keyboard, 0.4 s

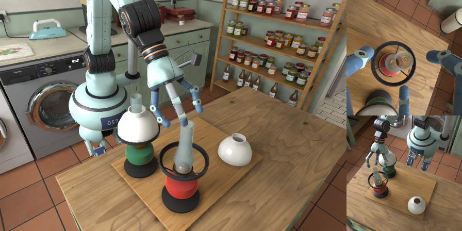R 32 313 436, 41 81 -42, -77 6 -63, 84, tips 0 -59 147, 40 23 147, -39 23 147. Base. Camera 633, 2 58 82, 100 -4 0

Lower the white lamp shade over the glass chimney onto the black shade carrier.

> d29 r3 w43 i7 e3 l6 x3 thumb 0 8 0
